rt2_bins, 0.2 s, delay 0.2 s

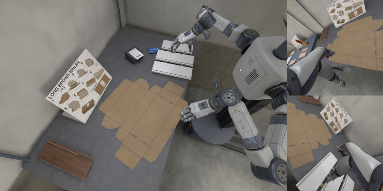R 469 -234 285, 0 1 -100, 100 -3 0, 96, tips 15 -12 123, 21 106 124, 4 106 125, -13 107 122, -28 104 102. L 496 198 248, 0 0 -100, -100 0 0, 96, tips 15 12 123, 21 -106 124, 4 -106 125, -13 -107 122, -28 -104 102. Base. Camera 779 490 982, -4 -50 -86, -100 9 0

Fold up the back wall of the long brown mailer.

0 147 149 103 131 131 102 0 128 128 128 128 128 128 128 128 128 128 128 128 128 128 128 128 128 128 128 128 128 0 128 128 128 128 128 128 128 128 128 128 128 128 128 128 128 128 128 128
